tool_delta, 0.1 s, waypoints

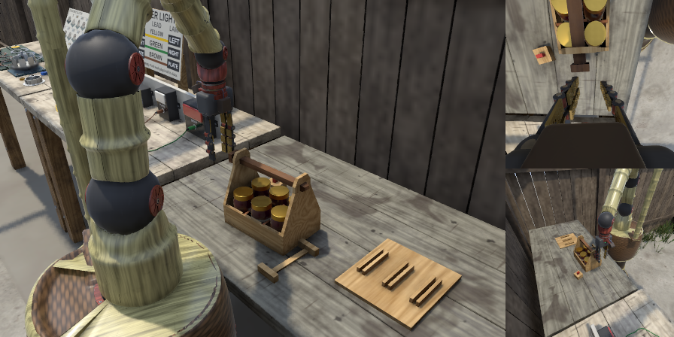R -121 581 1161, 0 100 -1, -72 0 -70, 46. Camera 767, -2 49 87, 100 5 0

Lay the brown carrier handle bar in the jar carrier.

R508514499502499499500
